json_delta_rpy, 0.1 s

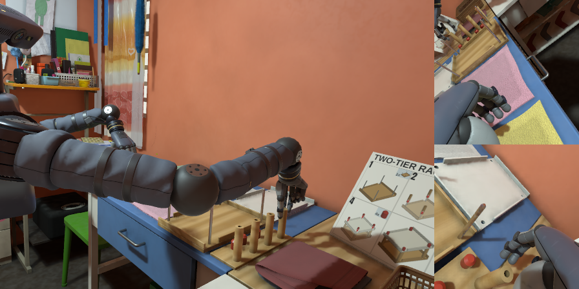R 701 -388 93, 0 0 -100, 94 35 0, 46, tips 15 16 125, 23 77 125, 6 76 125, -10 40 66, -22 39 59. L 491 239 105, 1 0 -100, -7 100 0, 52, tips 15 -14 124, 21 -82 125, 4 -80 125, -12 -81 122, -28 -82 109. Base. Camera -44 -883 432, 67 72 -18, 74 -67 7

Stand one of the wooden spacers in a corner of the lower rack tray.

{"right": {"position": {"x": 0.1, "y": 0.2, "z": -2.2}, "grip": 0.47, "thumb": {"thumb_x": 0.0, "thumb_y": -3.8, "thumb_z": 0.5}, "index": {"index_x": 0.5, "index_y": 3.6, "index_z": 0.0}, "middle": {"middle_x": 0.0, "middle_y": 2.5, "middle_z": 0.4}, "ring": {"ring_x": 0.1, "ring_y": 0.3, "ring_z": 1.6}}, "left": {"position": {"x": -0.8, "y": 1.4, "z": -0.5}, "rotation": {"roll": 0.0, "pitch": -0.1, "yaw": -0.3}, "grip": 0.49, "middle": {"middle_x": 0.0, "middle_y": 0.9, "middle_z": 0.0}}}
